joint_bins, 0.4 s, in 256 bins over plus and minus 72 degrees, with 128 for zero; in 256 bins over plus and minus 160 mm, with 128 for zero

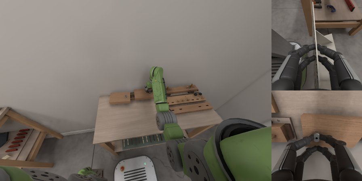R joints 5 15 40 62 136 129 39, 634 -232 931, 25 1 -97, -2 100 1, 9, tips 19 -12 146, 18 13 146, -18 5 145, -18 -4 145. L joints 66 -7 -4 51 112 80 26, -34 346 522, -70 3 -71, 6 100 -2, 0, tips 19 3 145, 18 -9 145, -18 -9 145, -18 4 145. Torso joints 710. Base. Camera 110 -13 1554, 65 -11 -75, -17 -98 0

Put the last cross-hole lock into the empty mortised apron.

128 122 132 133 126 131 125 0 128 128 128 128 128 128 128 128 128 128 128 128 128 128 128 128 128 128 128 0 128 128 128 128 128 128 128 128 128 128 128 128 128 128 128 128
